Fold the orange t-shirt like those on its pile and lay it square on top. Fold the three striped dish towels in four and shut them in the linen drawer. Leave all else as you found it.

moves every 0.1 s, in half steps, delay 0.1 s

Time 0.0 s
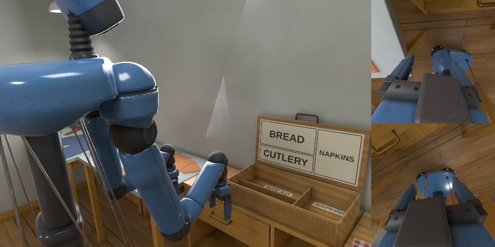C516 R526667492500600500550500413094e484631428 L470679560500600500550500413094e418636502

hold
R504498498499496498500 L505496497502504499500
R508494494498488496494 L514490493504512498494
R515488490498478492500 L523484488508522498500
R521486488497472490491 L530478488510528497497
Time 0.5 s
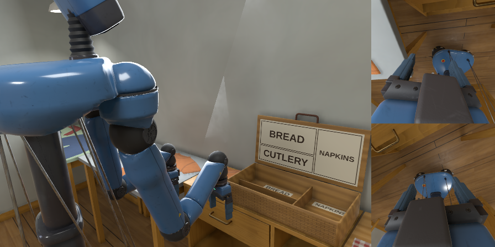C516 R527666491502600499555498417094e484631428 L472678559501600502544502410088e418636501

R522484485497468490500 L535474485510532497500
R523484484496466488487 L537474484512534496496
R523484484496468488500 L535474485512534496500
R523484484496468488496 L535474485510532497496
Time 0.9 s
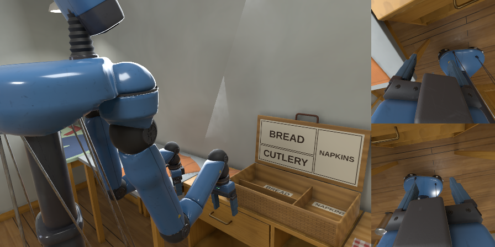C516 R532662488511599499574491433081e483631427 L480673556505599510521509403081e418636501

R524484486496468488500 L537474484510532497500
R522486487496468488497 L537476484512532496497
R522484487496468488500 L535476485512532496500
R523484484496468488496 L535474485512532496496
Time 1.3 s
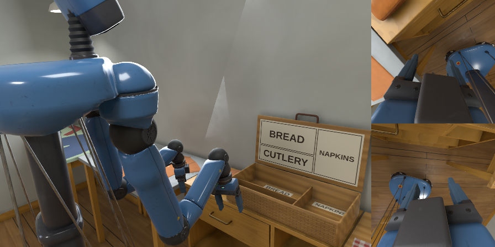C516 R538658485521598500588482457074e483632425 L489666552511598518493519402074e419636501

R523484484496466488500 L537474484512534496500
R522484485496466488496 L537474484510534497496
R524484486496468488500 L535474485509532496500
R524484486498468487497 L535476485511532495497
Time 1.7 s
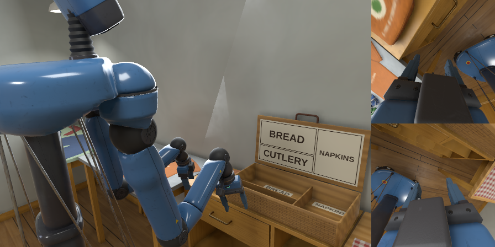C516 R543655481529596504594473481066e482633422 L497660549519596522469527409066e421636501

R522484485497468490500 L537476484512532496500
R522484485496468488496 L535474485510532497496
R524484486496468488500 L535474485510534497500
R524484486496468488496 L537474484512534496496
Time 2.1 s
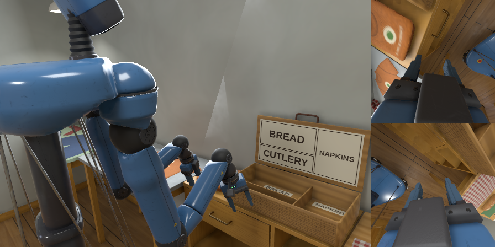C516 R548652478534593510594465503059e481634420 L504656546526594524450534420059e423635501

R523484484496468488500 L538474486512532496500
R522484485496468488497 L535476485512532496497
R524484486496468488500 L535476485512532496500
R524484486498468487500 L535474485510532497500
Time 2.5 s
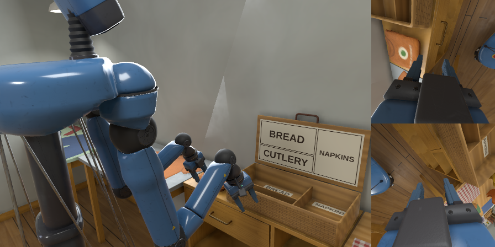C516 R554648475539590518585457530052e481634416 L513649542535590525431543441052e427635502

R519488488498472492500 L531478487507528496500
R513490491499480494500 L522484491507520496500
R508494494500488496500 L513490494504512498500
R501498497499496498497 L504496498502504499497
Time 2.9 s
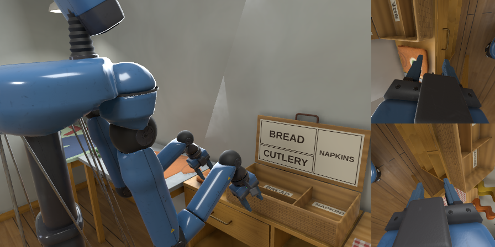C516 R557646473541588523577453543052e481634415 L518646540540588524424547455052e430635503

R500498500499500498497 L500500500500500500497
R500500500500500500497 L499500498500500500497
R500500500
hold
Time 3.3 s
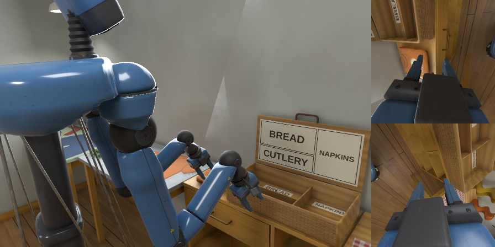C516 R557646472541588524577453544049e481634415 L519646540541588524424547456049e430634503

hold
hold
B500501500
B501506502
B502516504
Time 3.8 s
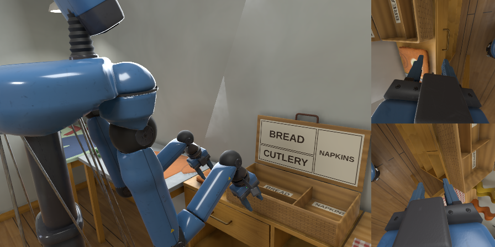C516 R557646473541588524577453544049e481634415 L519646540541588524424547456049e430634503

B503527506
B504537509
B505545511
B505552512
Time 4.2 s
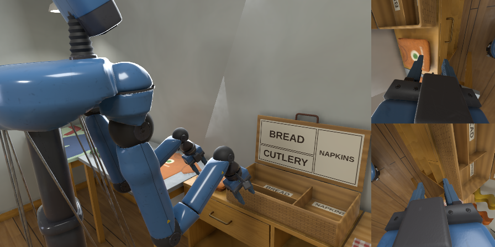C516 R551646488540588525576453546049e477634426 L511645554540588525425547454049e424634513

B505556514
B506559515
B506560514
B506560514
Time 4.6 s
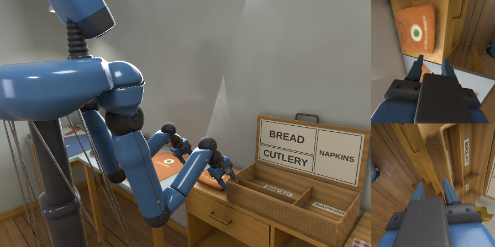C516 R536646521539588526573453549049e464634458 L493646585539588526427547451049e407634542

B506557514
B506553513
B505547511
L501498497 B504538509
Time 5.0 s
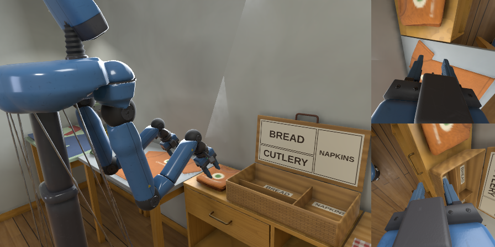C516 R523646548538588528571453552049e453634481 L477646610538588528429547448049e393634563

B503529508
B502519505
B501509502
hold
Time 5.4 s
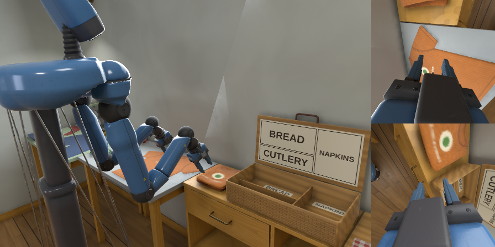C516 R517646558538588528570453554049e449634490 L470646620538588528430547446049e387634571

B500500500
B500502500
B500503501
B500504501
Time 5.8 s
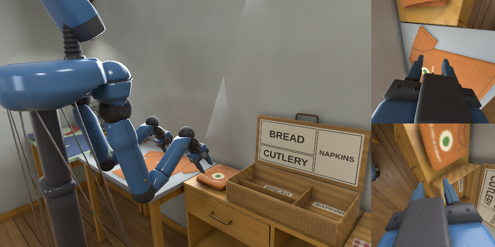C516 R517646557537588529570453553049e449634491 L470646619537588529430547447049e387634571

B501505501
B501506501
B501506502
B500507502
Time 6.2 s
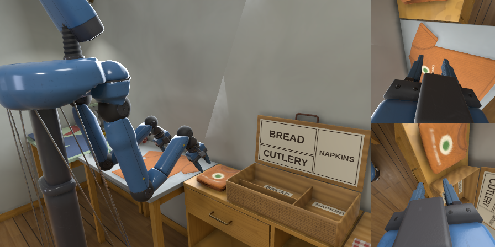C516 R516646560537588529570453554049e448634492 L469646622537588529430547446049e386634573

B501507502
B501508502
B501509502
B501510502
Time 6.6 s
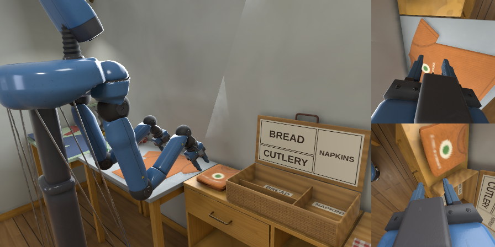C516 R513646564537588529570453554049e445634496 L466646626537588529430547446049e383634577

B501509502
B501510502
B501510503
B501510503
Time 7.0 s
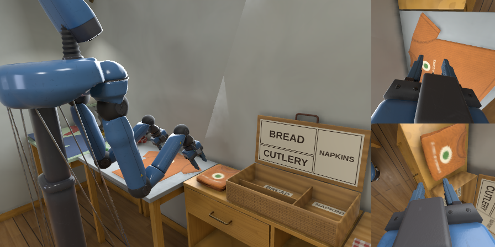C516 R511646569537588529569453555049e443634501 L463646630537588529431547445049e380634580

B501510502
B501511502
B501511503
B501510503
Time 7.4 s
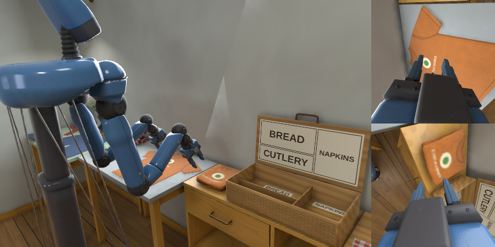C516 R508646574536588530569453555049e441634505 L459646635537588530431547445049e377634584

B501510502
B501509502
B501509502
B501509502
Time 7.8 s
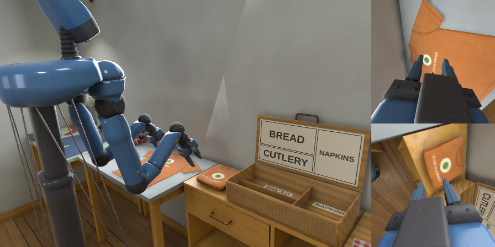C516 R505646578536588530569453556049e439634508 L456646638537588530432547444049e375634587

B501509502
B501508502
B501507502
B501506502
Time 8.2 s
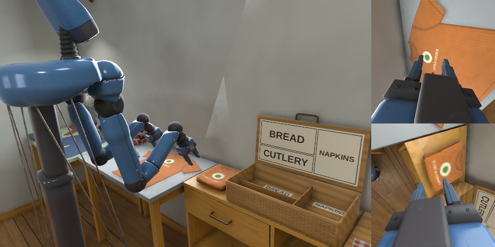C516 R503646582536588530568453556049e437634512 L454646642536588530432547444049e372634590

B501505501
B501505501
B500504501
B500503501
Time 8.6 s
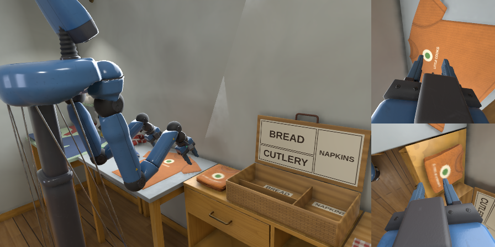C516 R501646585536588530568453556049e436634515 L452646645536588530432547444049e371634593

hold
B500501500
hold
hold
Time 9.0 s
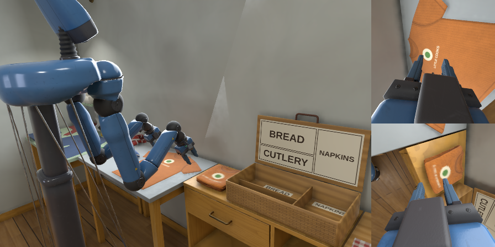C516 R501646585536588530568453556049e435634515 L451646645536588530432547444049e370634593

hold
hold
hold
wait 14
B499504501
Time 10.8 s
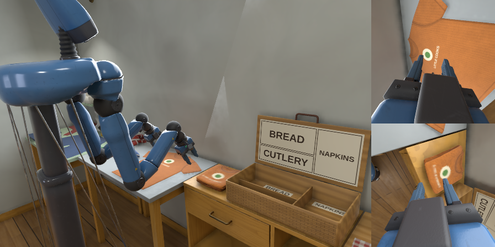C516 R501646585536588530568453556049e435634515 L451646645536588530432547444049e370634593

B498512503
B497523506
B495533509
B493541512
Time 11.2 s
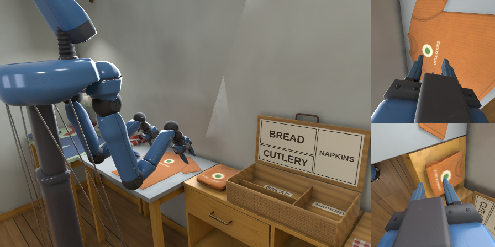C516 R494646593535588531567453557049e429634522 L443646652535588531433547442049e362634599

B492546513
B492548513
B492547513
B493544512
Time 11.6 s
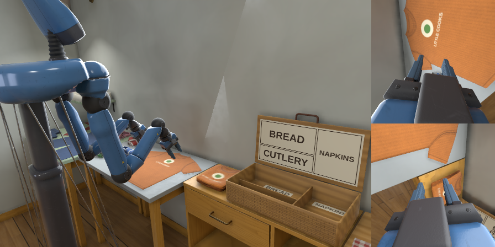C516 R476646610534588532565453560049e417634534 L423646667535588532435547440049e348634609

B494538511
B495529508
B497520506
B499510503
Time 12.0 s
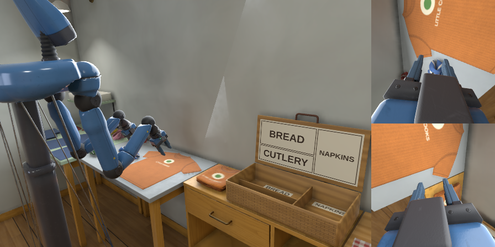C516 R461645625534588533563453562049e402634549 L406646680534588533437547438049e330634621

B503505501
B511509500
B520518500
B526524500
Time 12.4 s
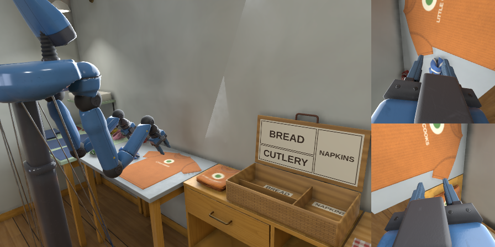C516 R461645627533588534563453562049e402634552 L407645682533588534437548438049e330634624

B528526500
B526525500
B520519500
B511510500
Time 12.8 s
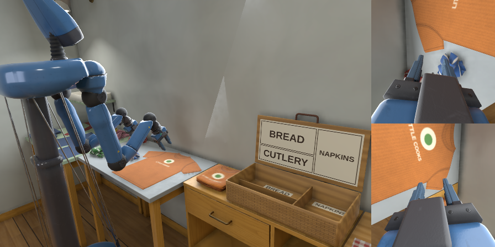C516 R461646648533589533563453562049e402634571 L407646703533588533437547437049e331634643

hold
hold
hold
hold
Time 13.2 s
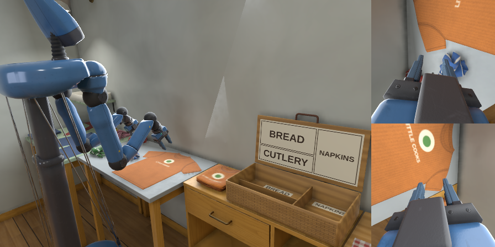C516 R462645646533588533563453562049e403634572 L407645701533588533437547438049e331634644

hold
hold
hold
hold
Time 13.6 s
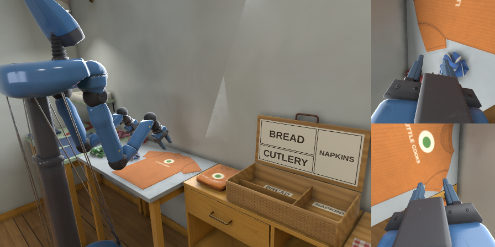C516 R462646648533588533563453562049e402634572 L407646703533588533437547438049e331634644

hold
R500508500e500508500 L500508500e500508500
R499524503e500524500 L499526503e500524500
R501540502e499538498 L499540503e499538498
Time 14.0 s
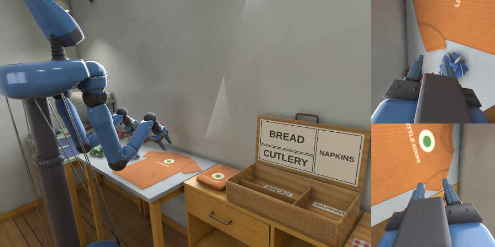C516 R462647647533588533563453562049e402635571 L407647702533588533437547438049e331635644

R500548500e498542496 L500546500e497542499
R499548498e498542496 L501548497e496542497
R499542498e499542498 L501542497e499542498
R500530500e503540505 L500528500e504540503
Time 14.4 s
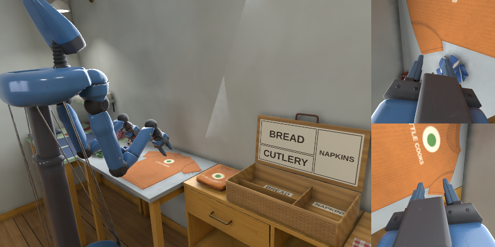C516 R462659647533588533563453562049e402646571 L407659702533588533437547438049e330646643

Re505526506 L498512501e506526504
hold
L500500500
hold
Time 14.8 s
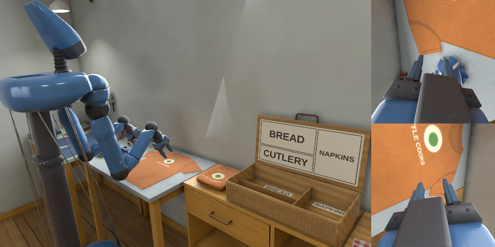C516 R462660647533588533563453562049e403650572 L407660702533588533437547438049e331650644

hold
R514502502497500504500 L515500504497500504500
R532502506494500505500 L531502509494500505500
R552504510493500508500 L547504514493500508500
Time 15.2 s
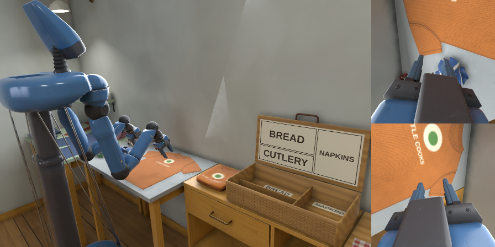C516 R464661647532589532563455563049e404649573 L409660703532589532437545437049e333649645

R563508514491500509497 L560508517491500509497
R564512513489500510500 L563512518487500511500
R561514514488500512500 L559514520488502512500
R559518515488500512497 L557516521488502512500
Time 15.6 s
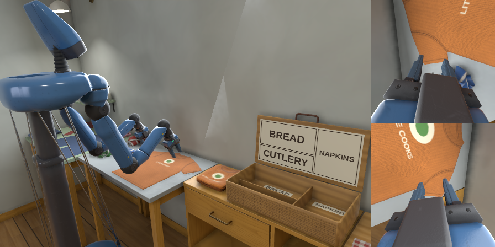C516 R477663650525594525566465566046e414645582 L422663707525594524433535434049e345644653

R558522518487502511497 L555522522488500512496
R555528520487502513500 L552528523487500513500
R550532524485500514500 L550532524487500513500
R543536528485500514500 L544536530487500513500
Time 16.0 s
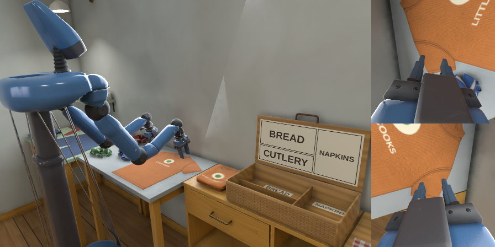C516 R490669655515598515570479568043e426638591 L434669712514598515430520432043e360636661

R537542529487500513500 L536542531487500513500
R529548526488500512500 L527548527487500513500
R520552522490500512500 L521552521487500511500
R514544515491500509500 L514544515492500506500
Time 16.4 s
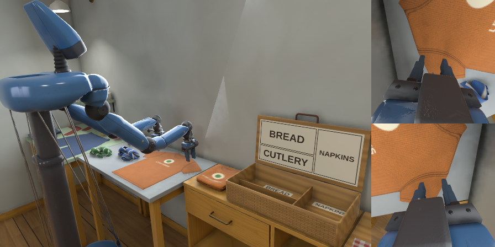C516 R498681661502600503571496570043e440623604 L442681719502600502429503430043e375619673

R509532509494500505500 L507532510496500504500
R503516505 L504516504
L501502502500500500500
hold
